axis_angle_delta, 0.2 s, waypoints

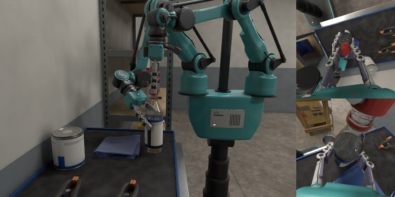R 423 -374 118, 47 63 -62, 80 -60 0, 65. L 422 -375 260, 0 -5 -100, 100 -3 0, 33. Camera 1232 -325 390, -97 -9 -21, -9 100 1

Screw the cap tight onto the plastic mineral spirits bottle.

right position: 0.0 0.0 0.0; rotation: 0.42 -0.85 -0.30 0.3; gripper: 6.0
left position: 0.0 0.0 -1.0; rotation: 1.00 0.01 0.01 1.9; gripper: 2.3
